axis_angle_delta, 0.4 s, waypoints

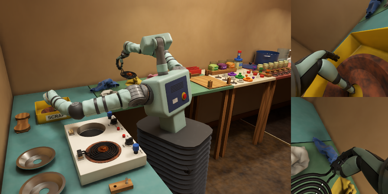R 638 -178 215, 0 0 -100, 100 1 0, 13, tips 12 27 104, 20 52 105, 5 53 105. L 694 399 34, 31 -14 -94, -86 37 -34, 81, tips 13 11 103, 20 -90 104, 6 -90 105. Base. Camera -653 1043 663, 59 -71 -37, -77 -64 1

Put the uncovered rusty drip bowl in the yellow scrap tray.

right position: 0.0 0.0 0.1; rotation: -0.13 0.99 -0.02 0.4; gripper: 0.0; thumb: 0.4 3.0 -1.5; index: -0.2 -1.1 -0.3; middle: 0.1 -0.8 -0.3
left position: -0.6 -0.1 7.0; rotation: 0.32 0.31 0.90 1.2; thumb: 0.0 0.1 0.0; index: 0.0 -0.1 0.0; middle: 0.0 0.0 -0.1
base: 0.0 0.0 0.0
